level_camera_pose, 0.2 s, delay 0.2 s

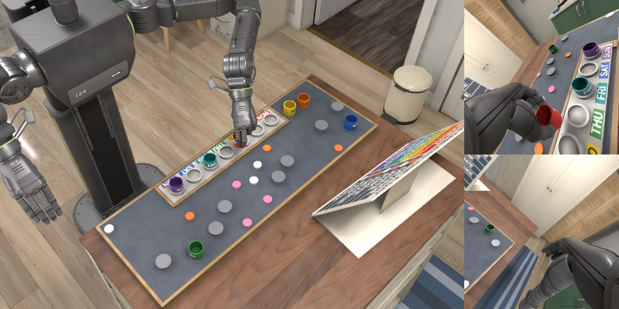R -411 795 532, 0 100 0, 67 0 -74, 81, tips 13 -10 103, 18 89 104, 3 90 105, -11 90 102, -24 88 86. L -10 1005 872, 0 100 -1, -13 1 99, 31, tips 13 -17 104, 20 -60 105, 5 -60 105, -8 -36 47, -18 -35 43. Camera 1106, -2 78 63, 100 3 0
R397699383500600500567500426081t500500500i500500500m500500500r500500500l500500500 L497751468500600499487501599031t500500500i500500500m500500500r500500500l500500500

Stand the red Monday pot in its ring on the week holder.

L516752492500600500487500599016t501483496i499509498m499507497r500501501
